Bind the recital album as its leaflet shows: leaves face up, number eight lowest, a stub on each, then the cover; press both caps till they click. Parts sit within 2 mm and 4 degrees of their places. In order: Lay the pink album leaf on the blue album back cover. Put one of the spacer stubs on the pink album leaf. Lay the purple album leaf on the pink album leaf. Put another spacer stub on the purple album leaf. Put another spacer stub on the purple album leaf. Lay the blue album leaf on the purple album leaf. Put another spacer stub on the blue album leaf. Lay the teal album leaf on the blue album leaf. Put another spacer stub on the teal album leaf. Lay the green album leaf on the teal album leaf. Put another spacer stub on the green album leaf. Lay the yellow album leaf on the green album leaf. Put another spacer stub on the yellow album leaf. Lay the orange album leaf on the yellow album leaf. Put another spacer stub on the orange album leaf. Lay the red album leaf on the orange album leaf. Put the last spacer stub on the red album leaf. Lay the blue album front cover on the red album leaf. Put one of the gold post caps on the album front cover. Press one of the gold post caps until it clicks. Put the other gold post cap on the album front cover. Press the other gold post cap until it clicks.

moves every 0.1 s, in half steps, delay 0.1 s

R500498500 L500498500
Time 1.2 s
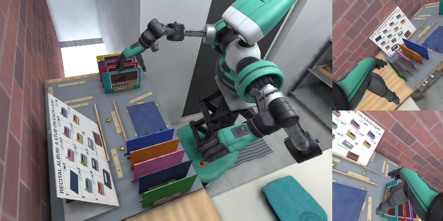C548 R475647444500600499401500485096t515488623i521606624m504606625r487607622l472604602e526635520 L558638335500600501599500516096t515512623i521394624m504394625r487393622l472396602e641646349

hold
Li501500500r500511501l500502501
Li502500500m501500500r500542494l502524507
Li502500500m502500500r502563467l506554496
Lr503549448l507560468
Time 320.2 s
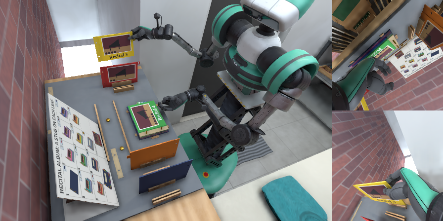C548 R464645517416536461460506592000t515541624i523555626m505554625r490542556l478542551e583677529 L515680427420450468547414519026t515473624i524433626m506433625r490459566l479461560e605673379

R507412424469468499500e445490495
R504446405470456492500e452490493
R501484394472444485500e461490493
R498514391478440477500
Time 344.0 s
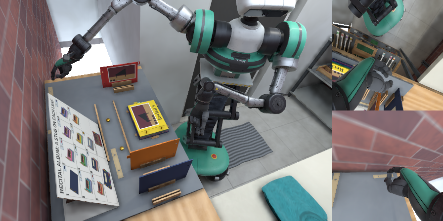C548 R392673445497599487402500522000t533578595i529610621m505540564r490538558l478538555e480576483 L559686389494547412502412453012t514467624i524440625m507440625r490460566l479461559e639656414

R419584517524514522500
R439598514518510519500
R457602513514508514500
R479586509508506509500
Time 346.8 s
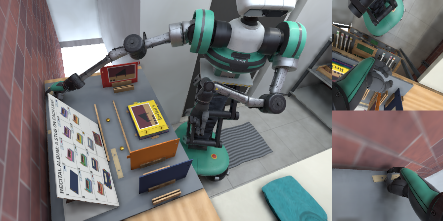C548 R373712449480598507407479531000t533578595i529611621m505540564r490538558l478538555e476632468 L559686389494547412502412453012t514467624i524440625m507440625r490460566l479461559e639656414

R503498500i500499500
hold
hold
R508500503
R515500507i499498501
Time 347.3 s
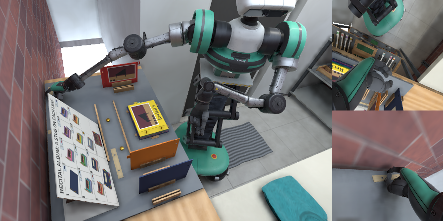C548 R373712449480598507407479531000t533578595i529611621m505540564r490538558l478538555e476632468 L559686389494547412502412453012t514467624i524440625m507440625r490460566l479461559e639656414

R525498512
R532498516
R535498516
R536498515i499497502
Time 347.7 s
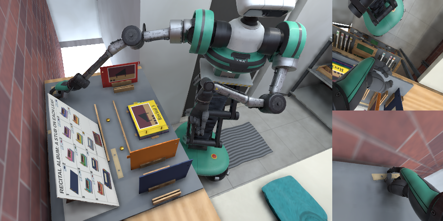C548 R378713451480598507407479530000t533578595i529611621m505540564r490538558l478538555e474624474 L559686389494547412502412453012t514467624i524440625m507440625r490460566l479461559e639656414

R536498515
R535498516
R535500516i500496501
R535500516
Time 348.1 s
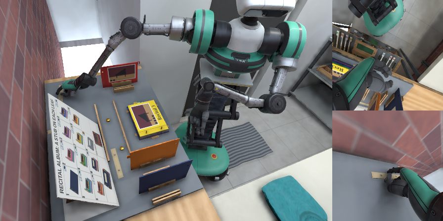C548 R386713454480598507407479530000t533578595i529611622m505540564r490538558l478538555e472612475 L559686389494547412502412453012t514467624i524440625m507440625r490460566l479461559e639656414

R534500515
R534500515
R532500513
R529500511
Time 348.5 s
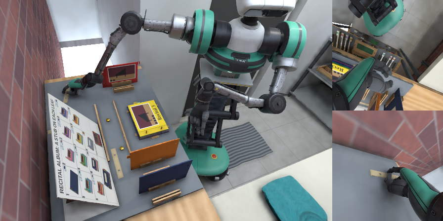C548 R393713458480598507407479530000t533578595i529610621m505540564r490538558l478538555e472605474 L559686389494547412502412453012t514467624i524440625m507440625r490460566l479461559e639656414

R518500507
R506500503i499496501
hold
hold
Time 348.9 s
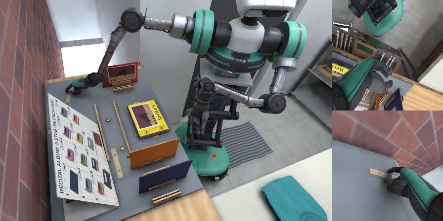C548 R396713459480598507407479530000t533578595i529610621m505540564r490538558l478538555e473601473 L559686389494547412502412453012t514467624i524440625m507440625r490460566l479461559e639656414

Ri498496501
hold
R501494499
R499468499i499497502
R494440497
R494428497i501501500
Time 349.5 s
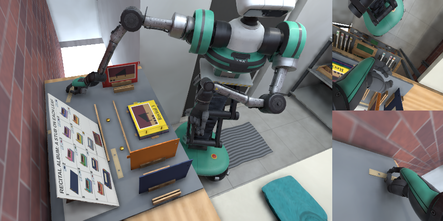C548 R396710459480598507407479530000t533578595i528607622m505540564r490538558l478538555e473599473 L559686389494547412502412453012t514467624i524440625m507440625r490460566l479461559e639656414

R497434497i501503499
R497460500
R497486500
R500498500500500500500
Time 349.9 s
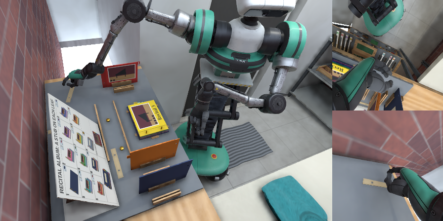C548 R396698459480598506407479530000t533578595i528609622m505540564r490538558l478538555e475588470 L559686389494547412502412453012t514467624i524440625m507440625r490460566l479461559e639656414

R500498500
hold
hold
hold
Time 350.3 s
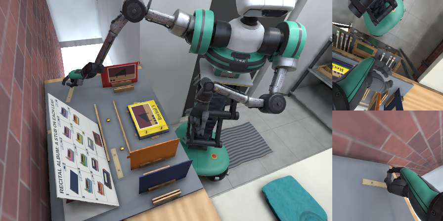C548 R396698459480598506407479530000t533578595i528610622m505540564r490538558l478538555e475588470 L559686389494547412502412453012t514467624i524440625m507440625r490460566l479461559e639656414

Rt500498502
Rt498484517i496499501m500500502r500500501
Rt494458529i492498502m500501505r500500502
Rt487434527i491496502m501502507r500501505l501500501
Rt487437513i492496501l501500502
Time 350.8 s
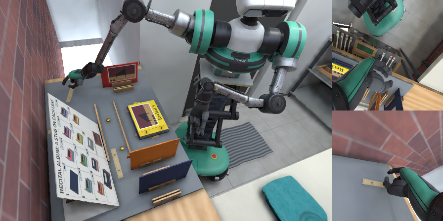C548 R395698459480598506407479530000t531561612i524609623m505540566r490538559l478538555e475588470 L559686389494547412502412453012t514467624i524440625m507440625r490460566l479461559e639656414

Rt488452500i494498501m500502505l501501504
Rt493473496
Rr500501501l500501502
Rm500501501r500501501
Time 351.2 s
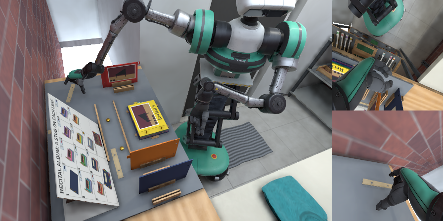C548 R396698459480598506407479530067t516493625i515606624m506543573r490539564l479538558e475588470 L559686389494547412502412453012t514467624i524440625m507440625r490460566l479461559e639656414

Rr500501501
Rr500501501e497512523
Rr500501501e495518538
Re495520535
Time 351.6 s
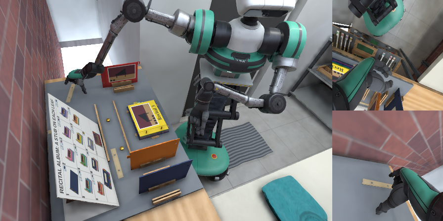C548 R395698459480598507407479530071t515488623i515604624m506544574r490540565l478539559e475588472 L559686388494547412502412453012t514467624i524440625m507440625r490460566l479461559e639656414

R500498500r500500501e496518531
Re496520531
Re497522528
Re498520524
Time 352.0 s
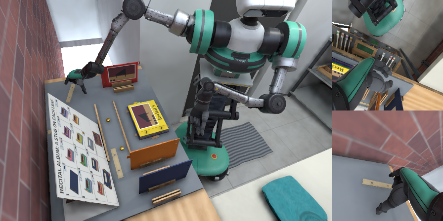C548 R395698459480598506407479530071t515488623i515604624m506544574r490540566l479539559e475591480 L559686389494547412502412453012t514467624i524440625m507440625r490460566l479461559e639656414

Re499518523
R501498499e499520523
Re499522523
Re501522524
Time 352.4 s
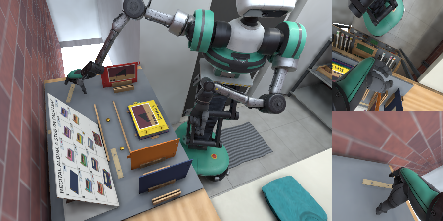C548 R395698459480598506407479531071t515488623i515604624m506544574r490540566l479539559e475594486 L559686389494547412502412453012t514467624i524440625m507440625r490460566l479461559e639656414

Re500522520
Re500522517
Re501522518
Re502524520
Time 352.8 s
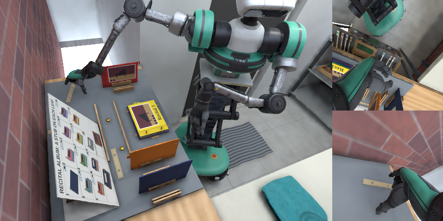C548 R395698459480598507407479531071t515488623i515604624m506544574r490540566l479539559e475598491 L559686389494547412502412453012t514467624i524440625m507440625r490460566l479461559e639656414

Re502526520
R501498499e504524518
Re504526518
Re505530520
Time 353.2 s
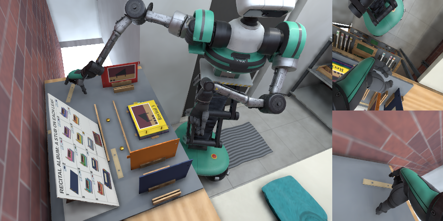C548 R395698459480598507407479531071t515488623i515604624m506544574r490540566l479539559e476603496 L559686389494547412502412453012t514467624i524440625m507440625r490460566l479461559e639656414

Re505528517
Re507532519
Re508536520
Re509538519 Le501502501
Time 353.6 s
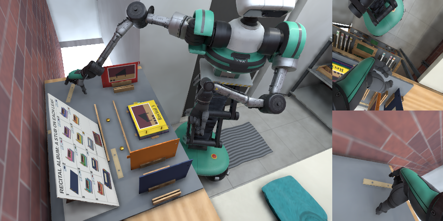C548 R395698459480598507407479531071t515488623i515604624m506544574r490540566l479539559e478611502 L559686389494547412502412453012t514467624i524440625m507440625r490460566l479461559e639656414

Re511540514
Re511546514
Re514546514
R501498499e517548515
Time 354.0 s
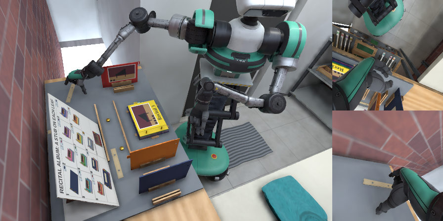C548 R395698459480598507407479531071t515488623i515604624m506544574r490540566l479539559e480618505 L559686389494547412502412453012t514467624i524440625m507440625r490460566l479461559e639656414

Re518552510
Re520556506
R500498500e521558502
R500498500e517546500
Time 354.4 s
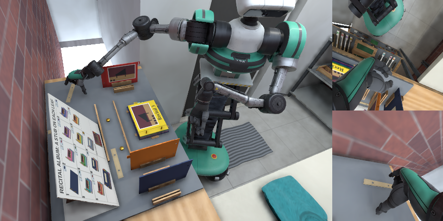C548 R395698459480598507407479531071t515488623i515604624m506544574r490540566l479539559e484629508 L559686389494547412502412453012t514467624i524440625m507440625r490460566l479461559e639656414

Re507520499
hold
hold
hold
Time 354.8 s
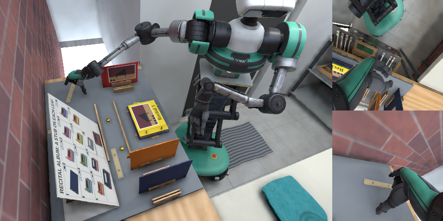C548 R395698458480598507407479531071t515488623i515604624m506544574r490540566l479539559e486634508 L559686388494547412502412453012t514467624i524440625m507440625r490460566l479461559e639656414

hold
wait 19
R503484500498492513500t500505501i500498500
R503466500498484527500t500511501i500493501
R503450500496478540500t500514501i500489501
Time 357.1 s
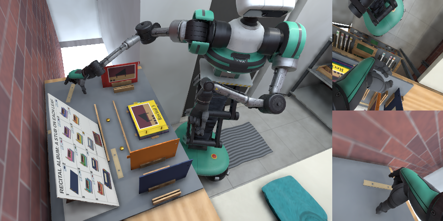C548 R395696458474596505408473527066t515492624i515601625m506544574r490540566l479539559e487634510 L559686388494547412502412453012t514467624i524440625m507440625r490460566l479461559e639656414

R501438499497472549500t500512496i500492499e537498550
R499432496496468554500t500511491i500495498e527476546
R493430490497462552500t501512483i500493490e515460536
R482430481500454547500t501509486i501489482e498444521
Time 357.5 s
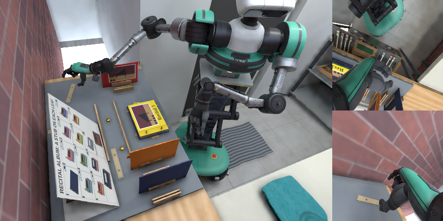C548 R394682457441581494419442509042t516509618i515589625m506544574r490540566l479539559e493632520 L559686389494547412502412453012t514467624i524440625m507440625r490460566l479461559e639656414

R472436474505450534500t501511491i501490484e493452510
R465462475513458505500t500508497i501491492e483456494
R462488481517472478500t500504499i500496498e467440474 Le504496504
R471510489516488465500t500502500i501495500e458422459
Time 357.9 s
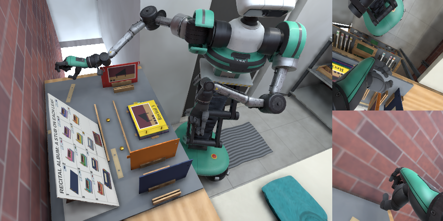C548 R387671452435573479429432481023t517522606i516575608m506544574r490540566l479539559e492620523 L559686389494547412502412453012t514467624i524440625m507440625r490460566l479461559e639656414

R483528497512500461500
R492534500511506462500i500497500
R493534504511510462500i500497499m500500499r500500499
R497536508511512465500t500498500i500499500m501500500r499500500
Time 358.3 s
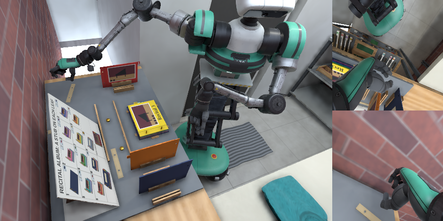C548 R384679451459590486413457475019t517523606i517571607m506544574r490540566l479539559e483604512 L559686388494547412502412453012t514467624i524440625m507440625r490460566l479461559e639657414

R498538510508512468500t500501500i500498500
R498536510506512472500t500501500i500501501m500500501
R500532508508512476500
R503530509506510480500r501500500
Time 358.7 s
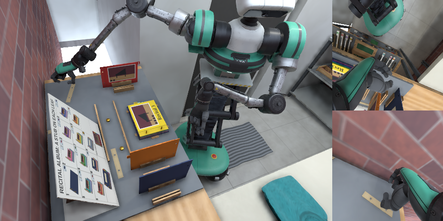C548 R385688453480598494404479481018t517523606i517570608m506544574r489540566l478539559e477595497 L559686389494547412502412453012t514467624i524440625m507440625r490460566l479461559e639657414

R503530509505510482500
R500530511505510482500
R501534510503510483500
R501534507502508484500
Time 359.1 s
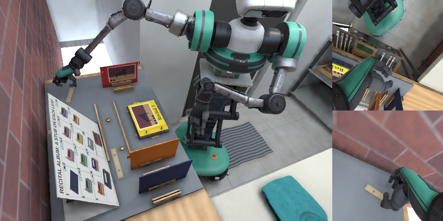C548 R385695455493600499401493487019t517524606i517571608m506544575r490540566l479539559e475595486 L559686389494547412502412453012t514467624i524440625m507440625r490460566l479461559e639657414

R503532506503506489500
R503518503
R501504501
hold
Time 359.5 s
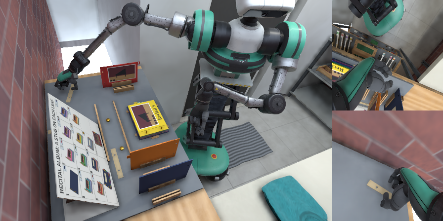C548 R386701456500600500400500491019t517524606i517571608m506544575r490540566l479539559e473601484 L559686389494547412502412453012t514467624i524440625m507440625r490460566l479461559e639657414

hold
R500498500499500499500
hold
hold
hold
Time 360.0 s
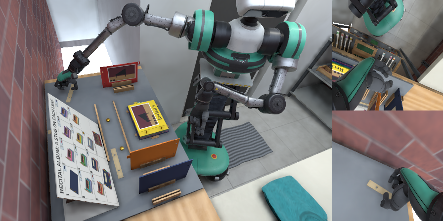C548 R386701456500600500400500491019t517524606i517571608m506544575r490540566l479539559e473601484 L559686389494547412502412453012t514467624i524440625m507440625r490460566l479461559e639657414

R500518500
R500538500501502501500
R500542500
R499536501
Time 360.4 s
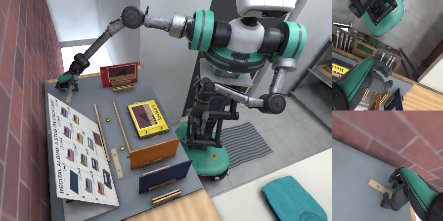C548 R386706456500600500400500491019t517524606i517571608m506544575r490540566l479539559e473604482 L559686389494547412502412453012t514467624i524440625m507440625r490460566l479461559e639657414

R500528500
R501520501
hold
hold
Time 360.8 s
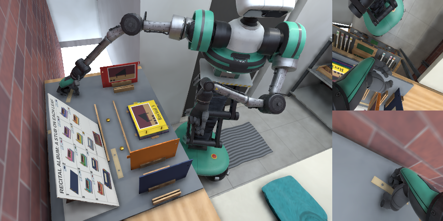C548 R386712456500600500400500492018t517524606i517570607m506544575r490540566l479539559e472610479 L559686389494547412502412453012t514467624i524440625m507440625r490460566l479461559e639657414

hold
hold
Ri499501501
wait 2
Rt500505500i500496501
Rt501505500
Ri501496501
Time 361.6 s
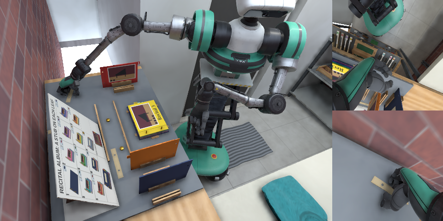C548 R386712456499600500400499492017t517524606i517570607m506544575r490540566l479539559e472610479 L559686389494547412502412453012t514467624i524440625m507440625r490460566l479461559e639657414

R503504500i501495500
Rt500501500
Rt500502500i500495500
Rt500503500i500496501
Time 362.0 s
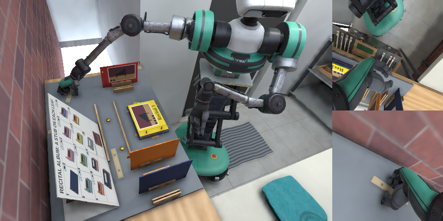C548 R385712457499600500400499492010t518529606i518564607m506544575r490540566l479539559e472610479 L559686389494547412502412453012t514467624i524440625m507440625r490460566l479461559e639657414

Rt500503500i500496501
Rt500500499i500499500
Rt500503498i500497498m500500498r500500499l500501499
Rt500506497i501494497m500500497r500500497l501500497
Rt501507497i501493497m500500497l501501497
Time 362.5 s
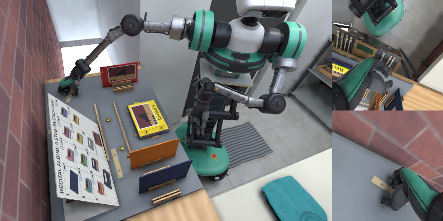C548 R385712457499600500400499492009t517529606i518563607m506544574r490540566l478539559e472610479 L559686389494547412502412453012t514467624i524440625m507440625r490460566l479461559e639657414

Rt501507497m500500497r500500497
Ri502492497m500500497r500500497l501500498
Rm500500497l500500498
Ri501492497m500500497r500500497l500500498
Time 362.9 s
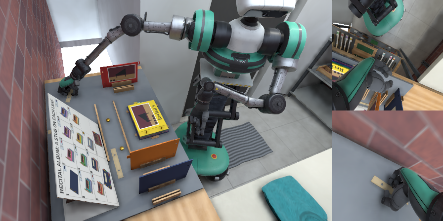C548 R385712457499600500400499492008t518530606i518563607m506544570r491540562l479540556e472610479 L559686389494547412502412453012t514467624i524440625m507440625r490460566l479461559e639657414

hold
R504494499m500500497r499500497l500501498
R503476500
R503452497m500500497r500501498l500501498
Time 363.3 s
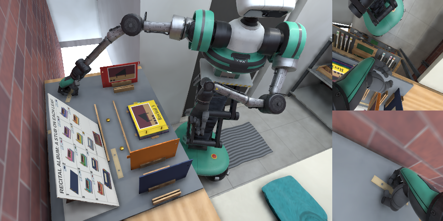C548 R386712457500600500400500492008t518530606i518563608m506544566r490540559l479540553e472610479 L559686389494547412502412453012t514467624i524440625m507440625r490460566l479461559e639657414

R510430493500498497500
R526414481504492493500
R545404463507486487500m500501499r499502499l500501499
R561406448510482485500
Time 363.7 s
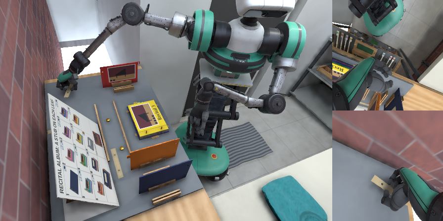C548 R388699455502600502401502489008t518530607i518563608m506544564r491541557l478541551e474598485 L559686389494547412502412453012t514467624i524440625m507440625r490460566l479461559e639657414

R572414439512478483500
R581424437512474480500
R586430434513470479500
R592436434512468480500
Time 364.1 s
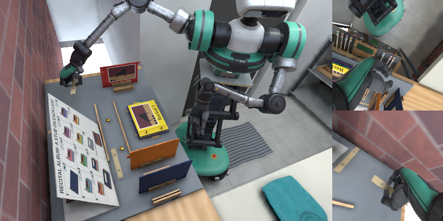C548 R403680443511599511404514475009t518530607i518563608m506545563r490542556l478542551e478585491 L559686389495547412502412453012t514467624i524440625m507440625r490460566l479461559e639657414

R596442433510466482500
R600448434510464482500e507480499
R602452436510462482500
R603454437509460483500
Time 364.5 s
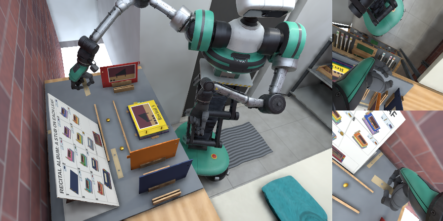C548 R424668429519595524416528454009t518530607i518563608m506545563r490542556l478542551e481579493 L559686389494547412502412453012t514467624i524440625m507440625r490460566l479461559e639656414

R606458437507458485500
R610460439506456486500
R613464442506454486500
R613466445503454486500
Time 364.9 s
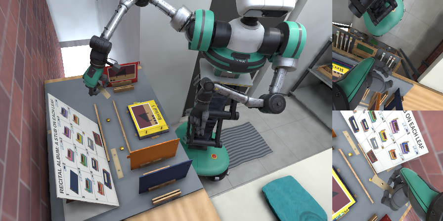C548 R447659417518592536437539433009t518530607i518563608m506545563r490542556l478542551e481578492 L559686389494547412502412453012t514467624i524440625m507440625r490460566l479461559e639656414

R616468445502452487500
R619470447500450489500
R619474450499450487500
R620474455497448489500
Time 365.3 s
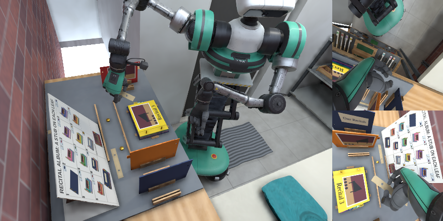C548 R471652406511590543467544416009t518530607i518563608m506545563r490542556l478542551e479582489 L559686389494547412502412453012t514467624i524440625m507440625r490460566l479461559e639656414

R621476456495448489500
R623480460492446489500t499507496i502492496r500501500
R624484462490444490500
R624486465489446491500
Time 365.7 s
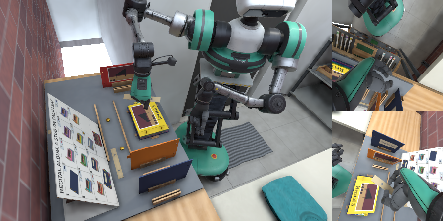C548 R497648396500591542506542409009t518530607i518563608m506545563r490543556l478542551e474594480 L559686389494547412502412453012t514467624i524440625m507440625r490460566l479461559e639656414

R624488467487446490500e506640405
R624488470486442488500e525614402
R626490473485440490500e536586405
R626496476483440488500e543566412
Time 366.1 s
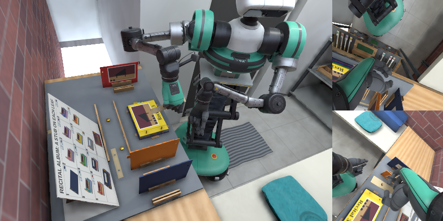C548 R527645388490595529551530420009t517530606i519563608m506545563r490543556l478542551e477626454 L559687389494547412502412453012t514467624i524440625m507440625r490460566l479461559e639656414

R626500479483440485500
R625504480485440484500
R623508482485438484500
R619512483486438483500
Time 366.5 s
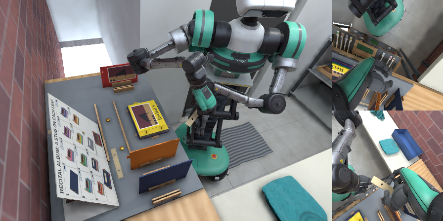C548 R551646384489598515581518444009t517530606i519563608m506545563r490543556l478542551e486634440 L559686389494547412502412453012t514467624i524440625m507440625r490460566l479461559e639656414

R616514483488438481500
R601514484489446483500
R575512489493462487500
R544508494496478490500
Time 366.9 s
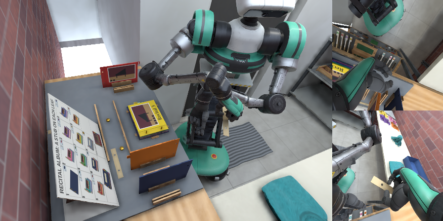C548 R576648379496600502599504485009t517530606i519563608m506545563r490543556l478542551e501641426 L559686388494547412502412453012t514467624i524440625m507440625r490460566l479461559e639656414

R517502498497490494500
hold
hold
hold
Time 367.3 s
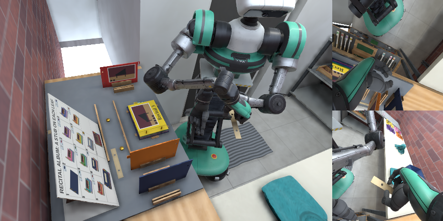C548 R582650379500600500600500496009t517530606i519563608m506545563r490543556l478542551e505643424 L559686389494547412502412453012t514467624i524440625m507440625r490460566l479461559e639656414

hold
hold
R499498501
hold
hold
